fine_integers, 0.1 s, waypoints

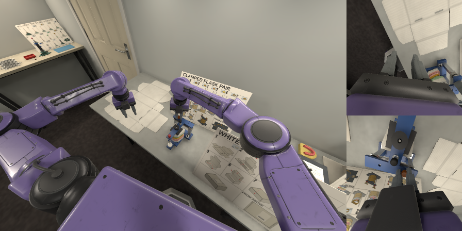R 510 155 146, 0 0 -100, -26 96 0, 14. L 401 400 181, 0 0 -100, 72 -69 0, 39. Base. Head 22 52. Camera 120 29 672, 57 24 -79, 38 -92 0
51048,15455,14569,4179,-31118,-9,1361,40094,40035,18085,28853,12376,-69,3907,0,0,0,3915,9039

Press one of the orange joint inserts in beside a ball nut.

50969,15443,14351,4101,-31197,51,2460,40087,40050,18057,28900,12250,-73,3907,36,1,-10,3894,9039
